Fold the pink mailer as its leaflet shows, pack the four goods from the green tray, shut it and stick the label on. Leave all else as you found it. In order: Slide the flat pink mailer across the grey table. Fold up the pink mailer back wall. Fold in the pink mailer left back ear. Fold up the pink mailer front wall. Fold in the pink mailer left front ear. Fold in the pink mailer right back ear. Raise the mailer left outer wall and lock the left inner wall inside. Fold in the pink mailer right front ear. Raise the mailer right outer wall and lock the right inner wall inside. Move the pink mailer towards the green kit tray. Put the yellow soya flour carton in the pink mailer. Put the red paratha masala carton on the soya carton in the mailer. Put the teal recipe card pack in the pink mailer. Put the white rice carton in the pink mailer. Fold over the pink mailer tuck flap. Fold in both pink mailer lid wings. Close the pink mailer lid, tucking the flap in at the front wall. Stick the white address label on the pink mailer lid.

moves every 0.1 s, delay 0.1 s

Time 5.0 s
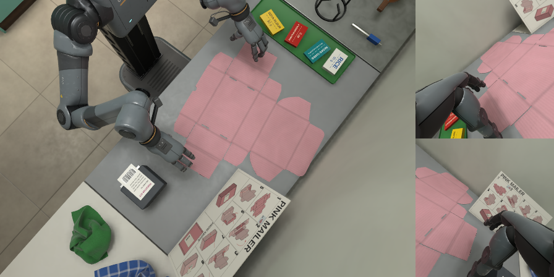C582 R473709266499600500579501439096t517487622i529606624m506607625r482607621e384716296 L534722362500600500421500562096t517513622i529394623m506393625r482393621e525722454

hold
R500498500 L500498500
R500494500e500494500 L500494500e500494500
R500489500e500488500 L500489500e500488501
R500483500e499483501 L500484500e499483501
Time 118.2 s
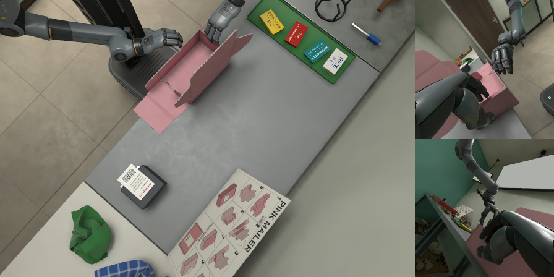C582 R467739376575564514563423512016t517531624i525562625m506563625r486563621e338691370 L506727380489599487566517573034t517479623i526428625m506428624r485428621e517647481

L501507500
L500507500m500500501
L500507500
hold
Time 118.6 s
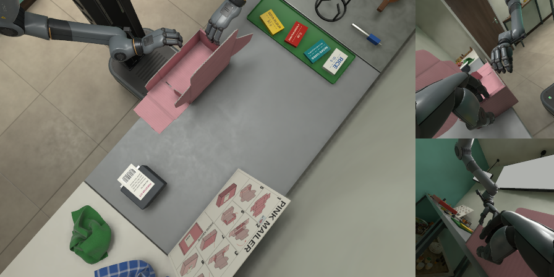C582 R467739376575564514563423512016t517531624i525562625m506563625r486563621e338691370 L506728380488598486566518573033t517479623i526429625m506428624r485428621e517648481

Li500499500
Lm500499502
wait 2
R501500499
R502500498 Li500498500
hold
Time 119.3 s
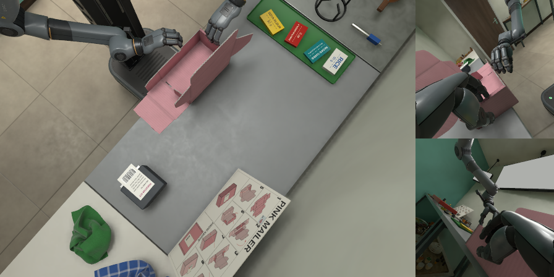C582 R467739376575564514563423512016t517531624i525562625m506563625r486563621e338691370 L506728380488598486566518573033t517479623i526429624m506429624r485428621e517648481

hold
Lm500498503
Li500501500
L501508501m500497503
L501511501
L501514501
L501516501m500496503
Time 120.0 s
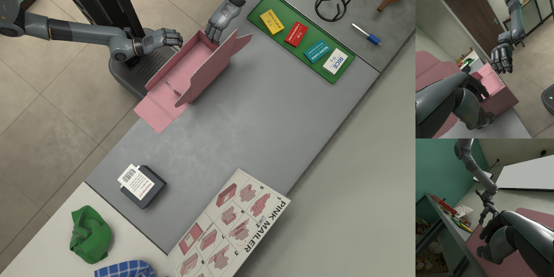C582 R467739376575564514563423512016t517531624i525562625m506563625r486563621e339691370 L506728380488598486566519573034t517479623i526428624m506429624r485428621e517649481

L502517502
R502501499
L502516502m500494505
hold
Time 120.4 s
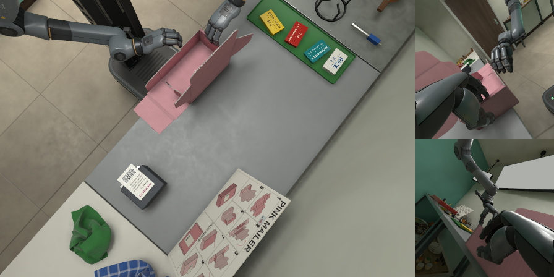C582 R467739376576564514563423512016t517531624i525562625m506563625r486563621e339691370 L506728380488598484566520572033t517479623i526428624m506430623r485428621e517649481

L502513502m500494506
L502508502m500493506
L502506502m500493506
hold
Lm500493504
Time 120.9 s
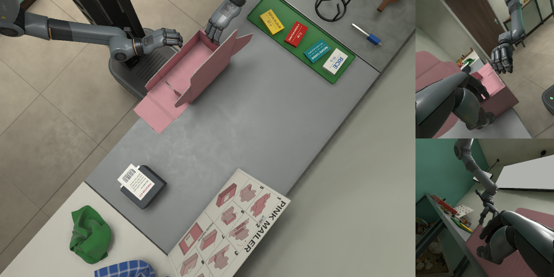C582 R467739376575564514563423512016t517531624i525562625m506563625r486563621e339691370 L506727380488598485566519573034t517479623i526428624m506428625r485428621e517649482

hold
Lm500494502
R494501498500499500500t500499500i500501500m500501500r500501500 L498504496503499499500
R482500498 L495495489504498498500e505494492
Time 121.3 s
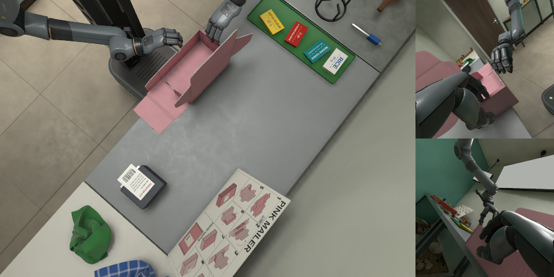C582 R467739376575564514563423512016t517531624i525562625m506563625r486563621e339691370 L506727380488598485566519573034t517479623i526428624m506428626r485428621e517648482

R476499496500499500500t500497500i500503500m500503500r500503500 L491490480504497497500e507493486
R477498494i500503500 L488489473504496497500m500499499e508495480
R482497492500500500500t500495500i500505500m500505500r500505500 L484494470505495496500m500504497e507501475
R486497491500501501500 L483500468505494496500m500505497e506505471
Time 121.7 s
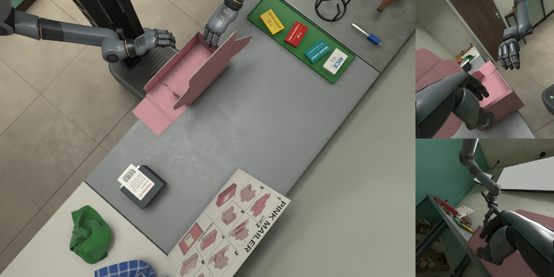C582 R460739375575564515563423513019t517529624i525564625m506565625r486565621e332687369 L504725374491599489564514576037t517479623i526428624m506422628r485428621e519646476

R489497490t500496500i500504500m500504500r500504500 L484506470505494496500m500504498e503510471
R490497490500501501500t500497500i500504500m500503500r500503500 L485513474505494497500
R489498491500502500500t500496500i500504500m500504500r500504500 L487520480503495498500
R489497491500502500500t500496500i500504500m500504500r500504500 L490526486501497498500
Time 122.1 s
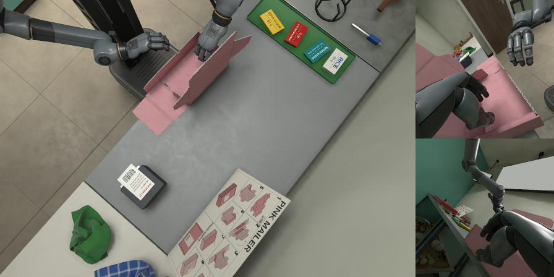C582 R454737371575565514564424512028t517524624i526569625m506569625r485570621e327683368 L497726362498600497558503582034t517479623i526428624m506427625r485428621e520651464

R489497490t500496500i500504500m500504500r500504500 L494532492501498499500
R490497490500501500500t500495500i500504500m500504500r500504500 L498537495
R491497488i500504500m500504500r500504500 L500532497
R492498487500501501500t500495500i500504500m500505500r500505500 L500521499
